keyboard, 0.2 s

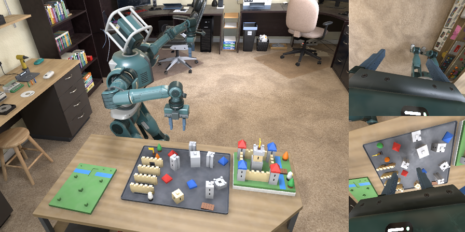R -25 755 994, 0 100 1, 98 1 -18, 50. L 88 691 1801, 0 100 0, -23 0 -97, 110. Base. Camera 1006, -3 57 82, 100 5 0

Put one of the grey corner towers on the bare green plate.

R> d7 f9 s12 e14 L> d1 w3
